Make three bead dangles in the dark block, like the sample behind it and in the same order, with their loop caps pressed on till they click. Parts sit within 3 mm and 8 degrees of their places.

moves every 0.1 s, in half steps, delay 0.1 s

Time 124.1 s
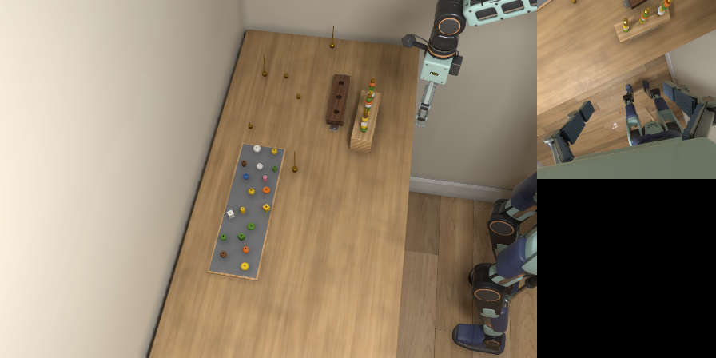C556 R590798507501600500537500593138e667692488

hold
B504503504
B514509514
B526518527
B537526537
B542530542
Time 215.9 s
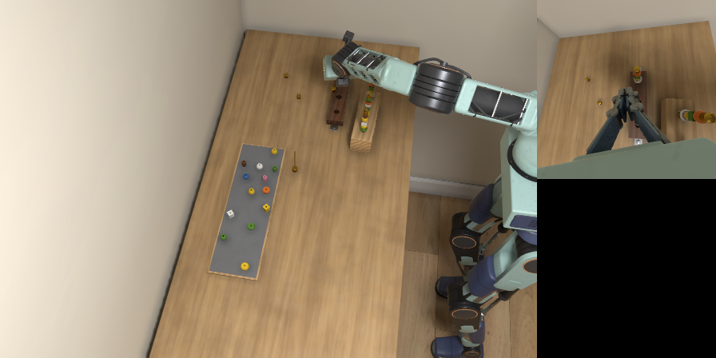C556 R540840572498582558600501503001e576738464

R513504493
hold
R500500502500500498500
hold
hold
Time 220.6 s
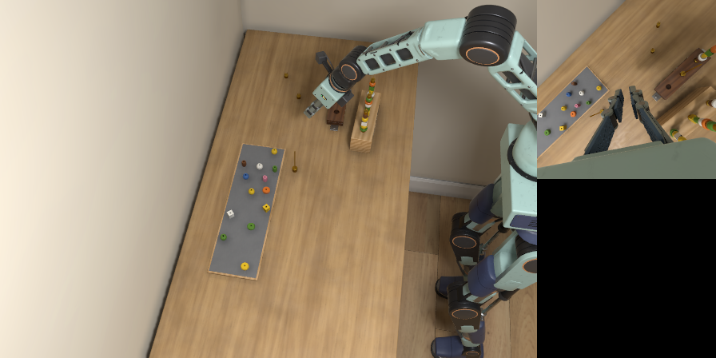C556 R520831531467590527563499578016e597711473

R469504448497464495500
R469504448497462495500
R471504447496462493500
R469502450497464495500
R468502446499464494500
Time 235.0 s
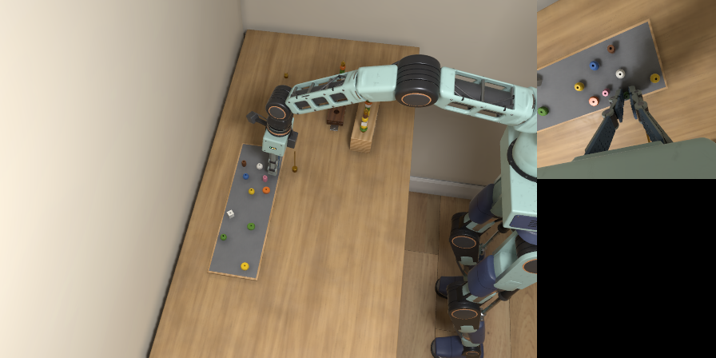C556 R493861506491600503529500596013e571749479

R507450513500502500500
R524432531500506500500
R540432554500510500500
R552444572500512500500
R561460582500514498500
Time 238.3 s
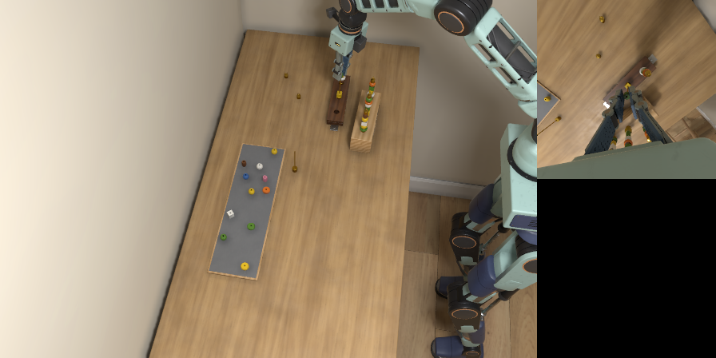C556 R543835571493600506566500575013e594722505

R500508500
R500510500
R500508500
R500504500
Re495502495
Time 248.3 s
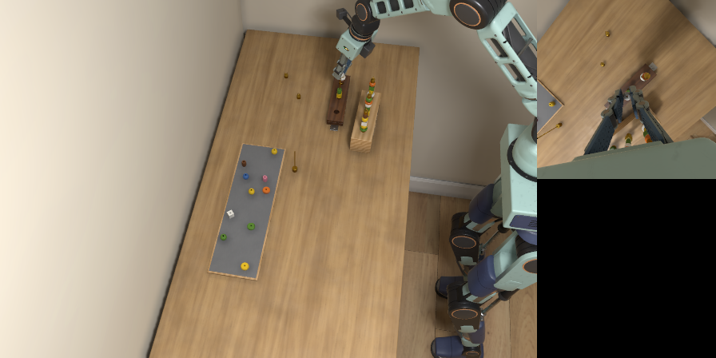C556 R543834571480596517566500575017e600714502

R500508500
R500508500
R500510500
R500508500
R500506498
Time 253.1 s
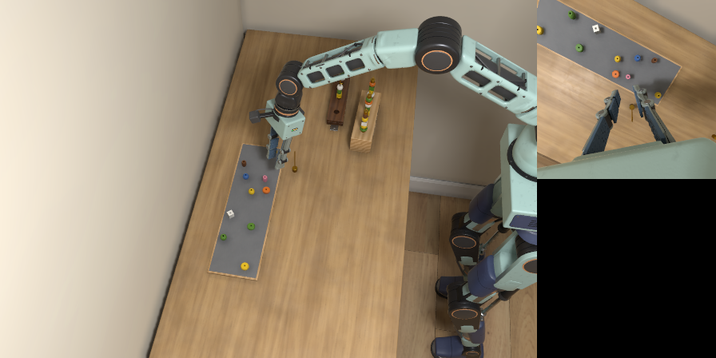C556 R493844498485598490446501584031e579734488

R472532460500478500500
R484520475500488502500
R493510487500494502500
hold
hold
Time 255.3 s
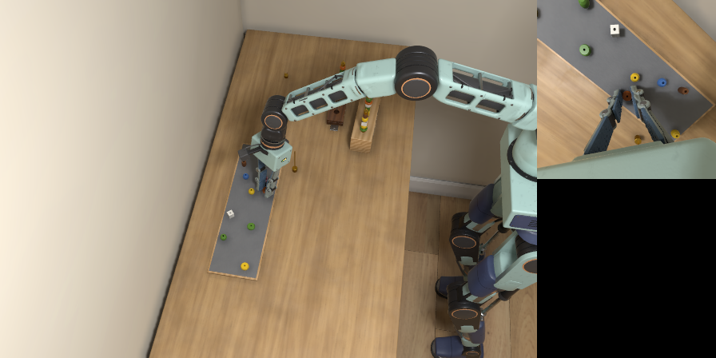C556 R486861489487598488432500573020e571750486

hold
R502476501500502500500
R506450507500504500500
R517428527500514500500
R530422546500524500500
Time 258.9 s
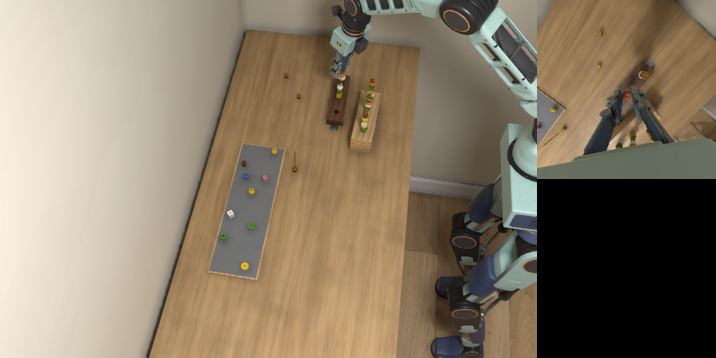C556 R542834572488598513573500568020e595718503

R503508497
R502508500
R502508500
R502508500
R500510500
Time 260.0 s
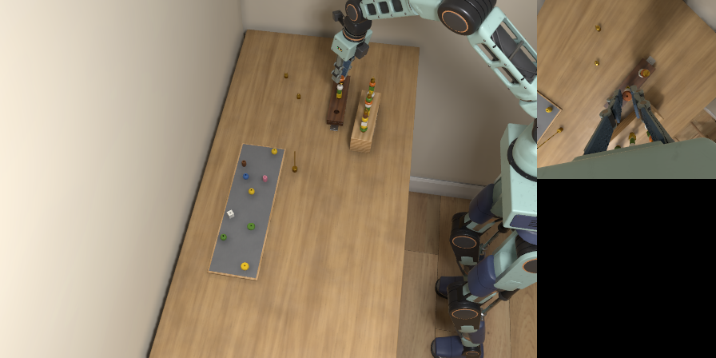C556 R543837571488598513573500569020e595719503

R500532500
R500534500
R500524500e490514502
R500512500e492508500
Re498502499
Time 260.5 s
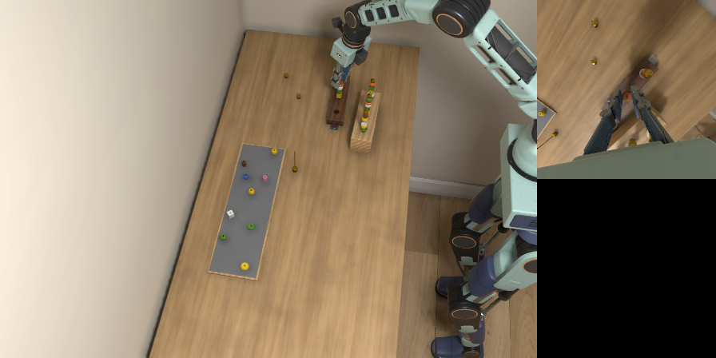C556 R543844571488598513573500569020e593722505

hold
hold
R500500500500500500509
hold
hold
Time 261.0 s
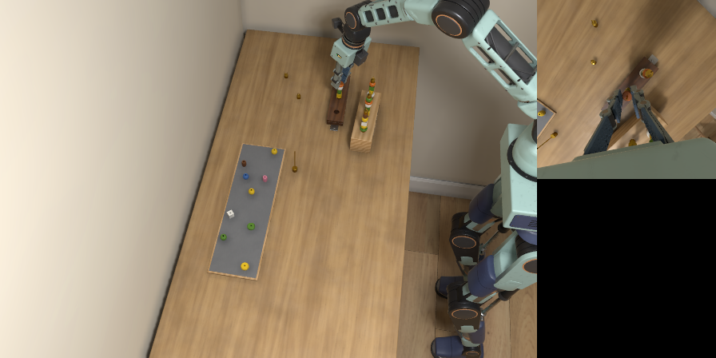C556 R543844571488598513573500569022e592722504

hold
hold
hold
R499478496
R494454491
R484444477500494502500
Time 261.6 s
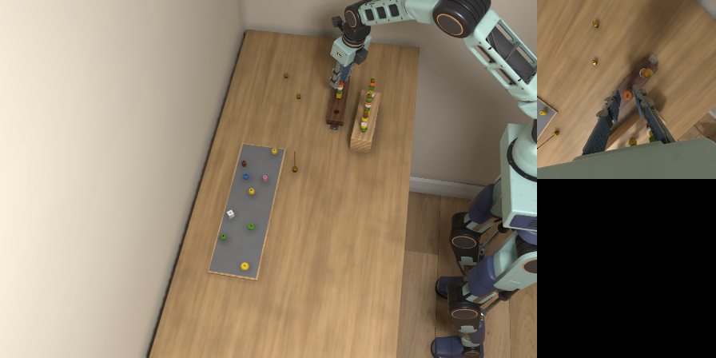C556 R543841571488598513573500569029e593722504

R472450461500490502500
R456472439502486501500
R444494421503482503500
R437510410503480503500
R438514412503480505500
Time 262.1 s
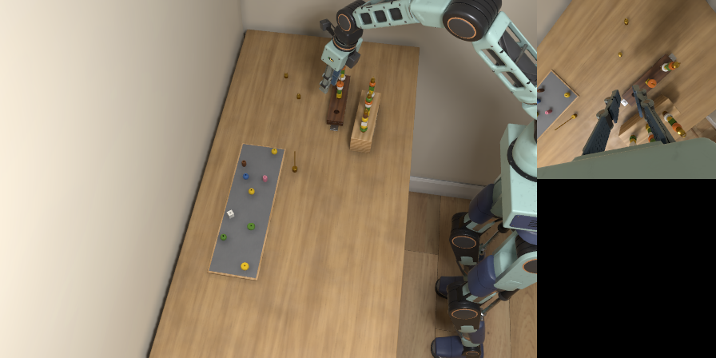C556 R532833556484598513564500577029e595716495

R440516414503480505500
R439516412503480503500
R437516410503480503500
R438516412501480506500
R438516412501480506500
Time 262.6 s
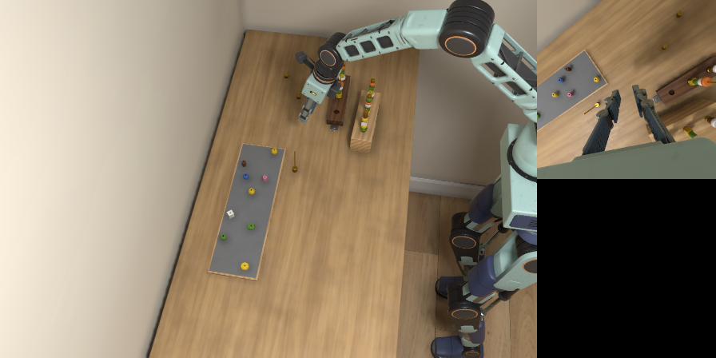C556 R515837532478597513548500588029e591718485

R440514416501480506497e481518463
R437516410501480506500
R438514412501480506500
R439516412501478506500
R440516416502480508500
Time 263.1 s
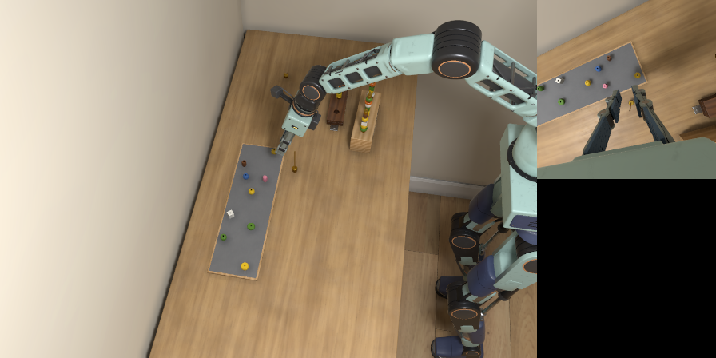C556 R498841508471595510531500595026e585723476

R439516412502480508500
R439514412499480506500
R438514412499480506500
R438516412499480506500
R439516412499480506500
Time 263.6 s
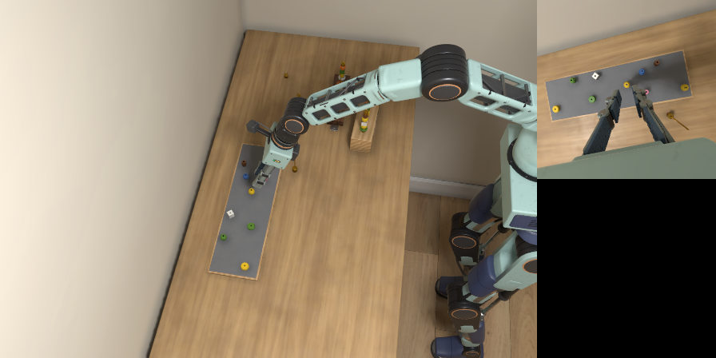C556 R482846485465593504512500599026e580732468

R439514412499480506500
R438514414499480506500
R440516414500480508500
R446514423499482506500
R453510433499484506500
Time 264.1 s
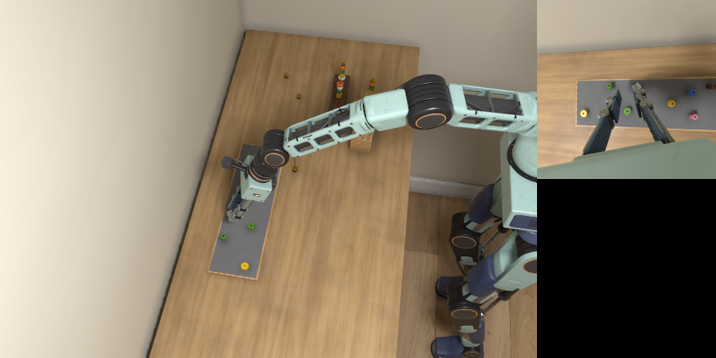C556 R465850461460592498494500600026e573746462

R465508451499488504500
R478506470499492504500
R490502486
hold
hold
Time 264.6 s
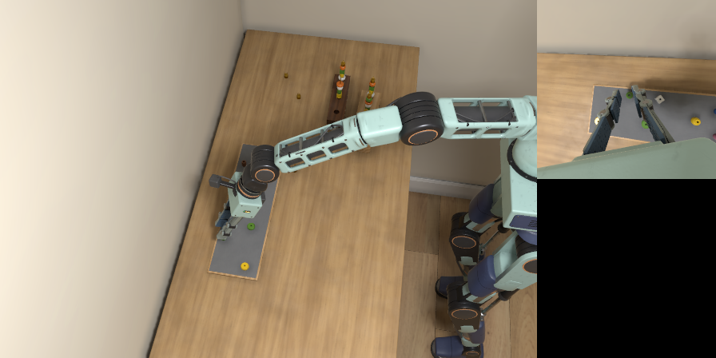C556 R459852452458591494486500599026e570756460

hold
hold
R497512503
R497526505
R499538504
R498538500
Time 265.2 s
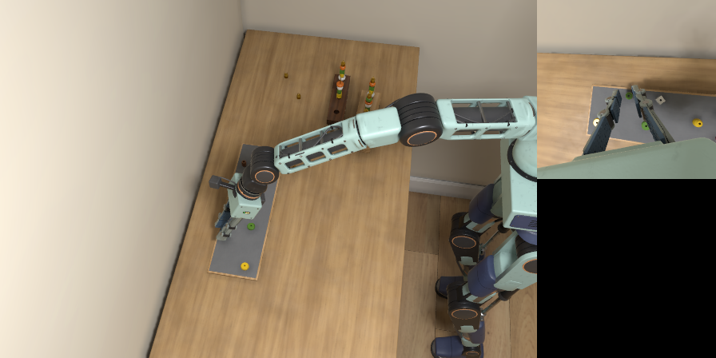C556 R458854452458590494486500599026e569758460

R500532500
R500520500
R500508500
hold
hold
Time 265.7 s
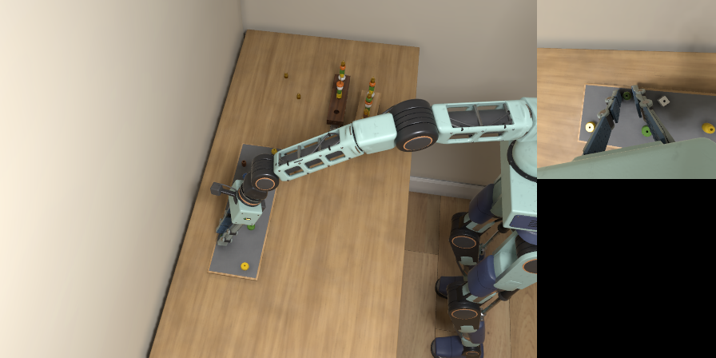C556 R458861452458590494486500599026e568763460

hold
R500500500500500500489
hold
hold
hold
hold
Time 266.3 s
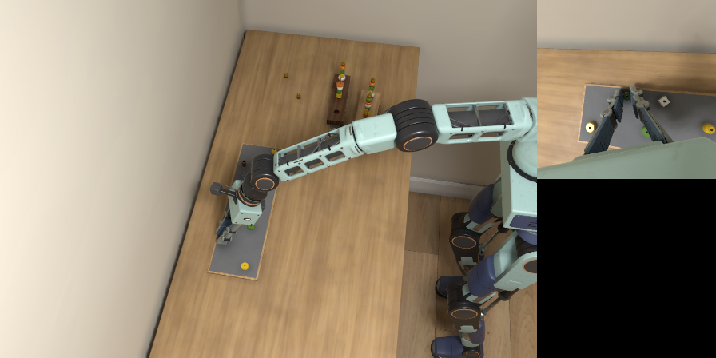C556 R458861452458590494486500599017e568763460

hold
R502478501
R506456509500502500500
R519446526500510500500
R534454547500518498500
R547462567500524498500
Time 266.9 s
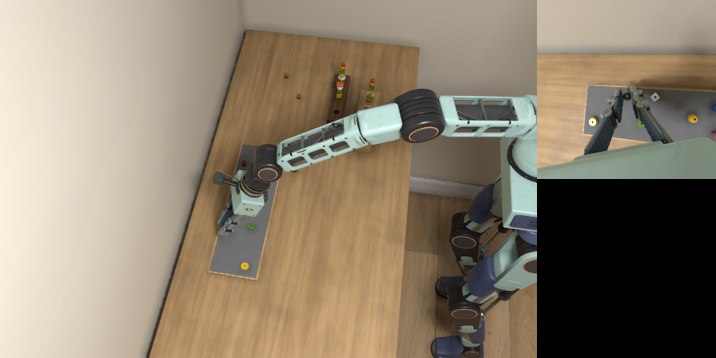C556 R461853456457590496491500600017e570755460

R556470579500528500500e530426497
R560474584500530500500
R562476586501530498500
R560478586501530498500
R560476586500530498500
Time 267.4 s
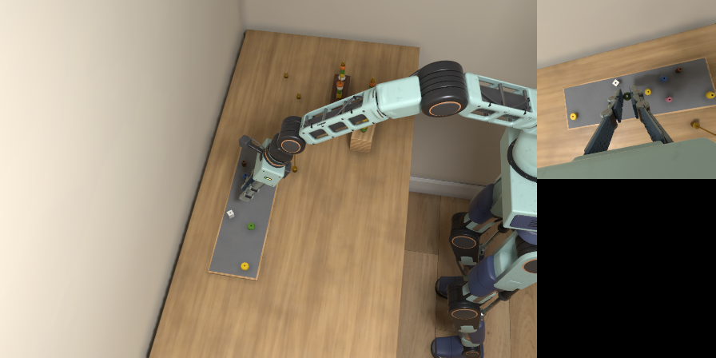C556 R476845478458590507517500599017e578735461

R560474586500532498500
R560476584501532498500
R559478582502530500500
R560476586502530500500
R560480584500530498500
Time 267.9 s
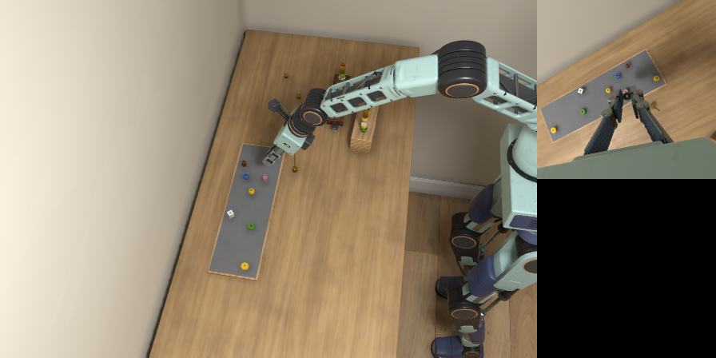C556 R493838501461590519545501589017e586724463

R560484584500530498500
R562490586500532498500
R562494588501532498500
R561496588502530500500
R560498586500530500500
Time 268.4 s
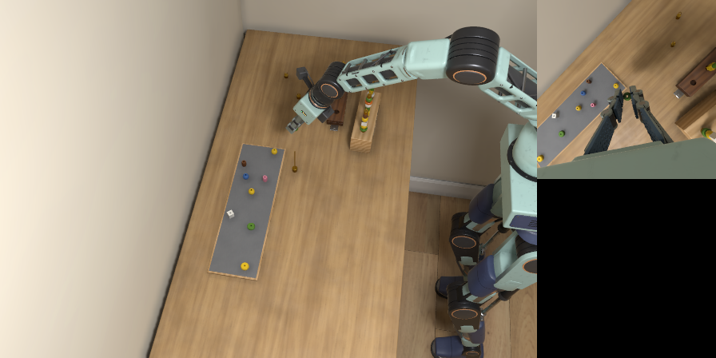C556 R510834525469591529569500573017e590718466

R562498586500532500500
R562496586501532498500
R565496589501532498500e493506512
R562496588500532500500e492506516
R562498586500530500500
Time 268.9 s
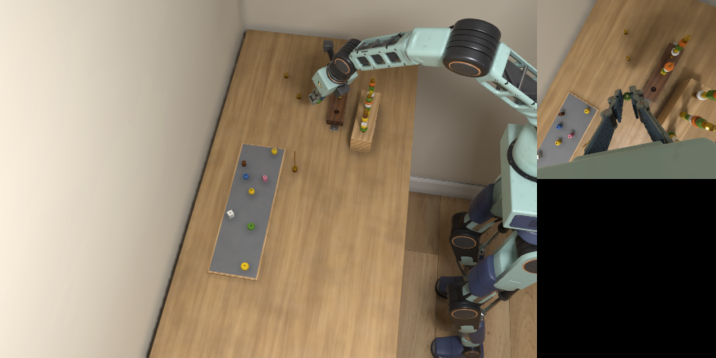C556 R527833548479591537587500549017e591717471

R562498584500530500500
R556498577500528500500
R547498565502524500500
R532498546502516500500
R522498530500510498500
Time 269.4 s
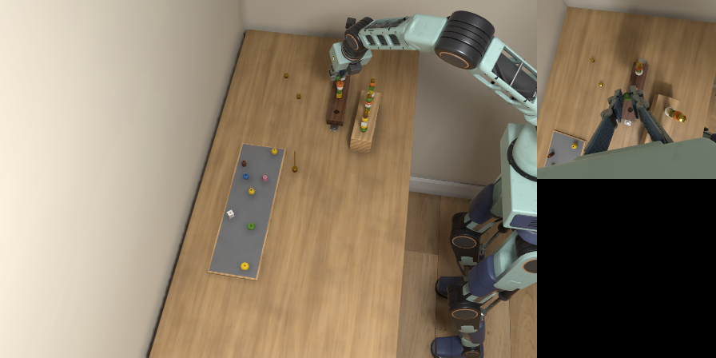C556 R542833568488590541597501526017e589719478

R512498514500506498500
R503500503502502500500
hold
hold
hold
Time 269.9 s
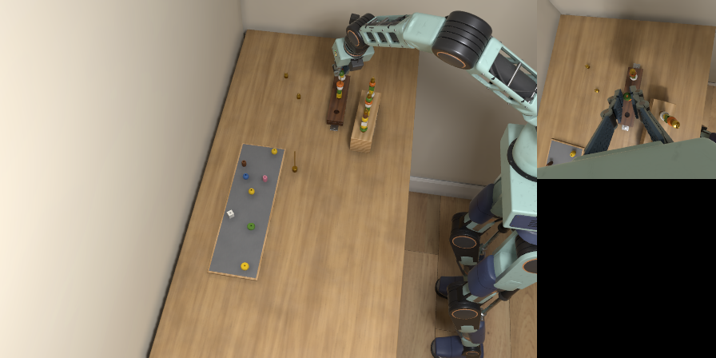C556 R544833571490590542597500523017e588720479

R500504500
R500510498
R500512498
R500512498
R500510500
R500508500
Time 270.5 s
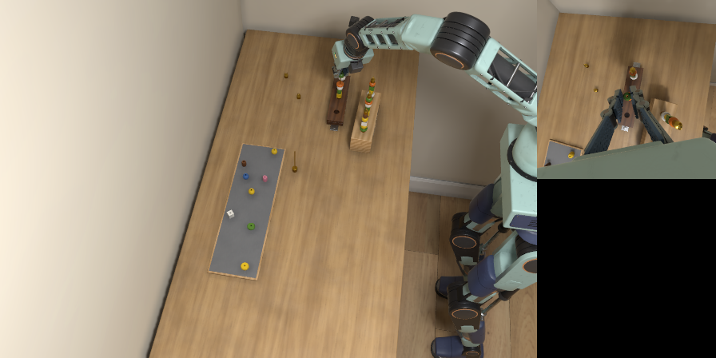C556 R544835571490590542597500523017e587721480

R500506500
R500508500
R500510502
R500510500
R500510500
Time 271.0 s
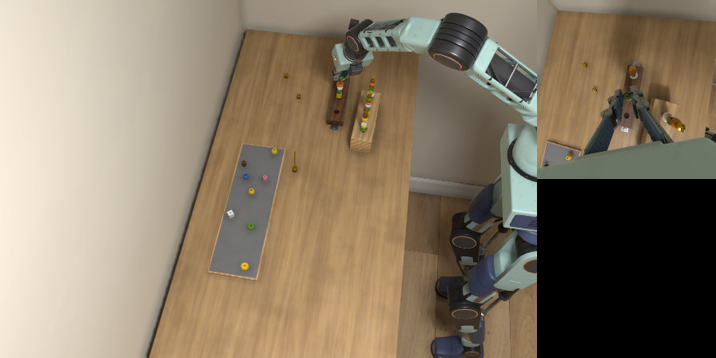C556 R544837571490590542597500523017e586722480

R500510500
R500510500
R500510500
R500510500
R500510500
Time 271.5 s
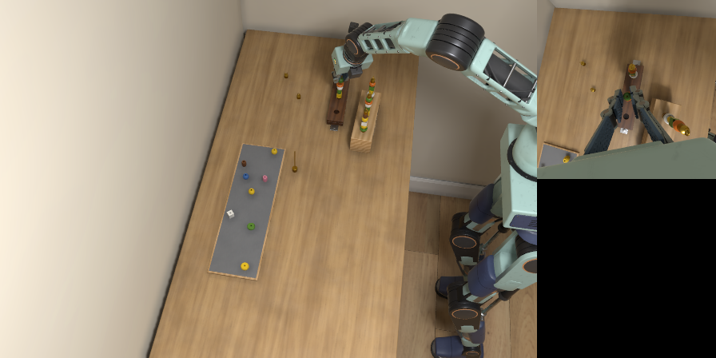C556 R544840571490590542597500523017e585723481

hold
hold
hold
R500500500498500500508
hold
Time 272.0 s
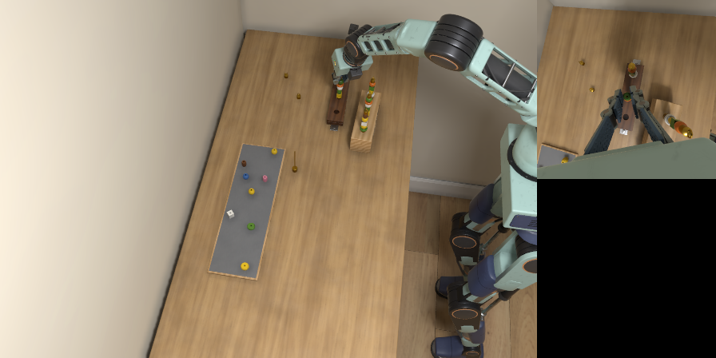C556 R544841571490590542597500523017e585724481

R500500500500500500500
hold
hold
hold
R500480500
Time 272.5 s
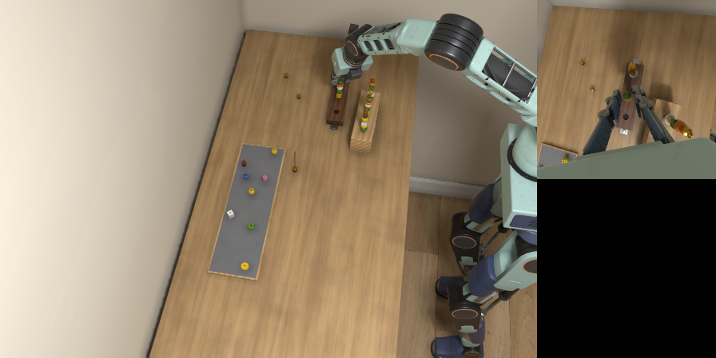C556 R544841571490591541597500523025e585724482

R496456501500498500500
R489444507500492500500
R482450512500486500500
R474468521500478500500
R465488525500470500500
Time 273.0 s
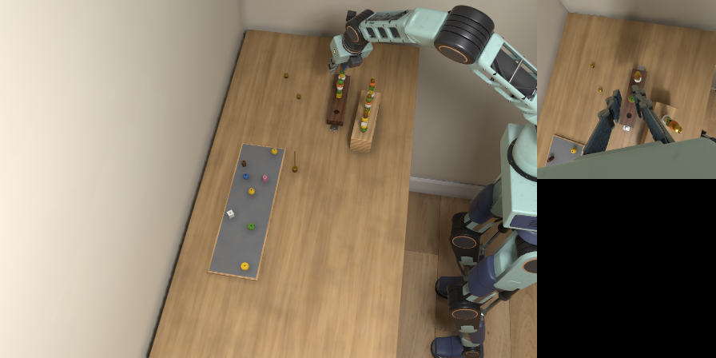C556 R541830572487591540595500531025e589719482

R458504531500466500500
R456512531500464500500
R456520531500464502500
R458524531500466502495
R456528531500464502500
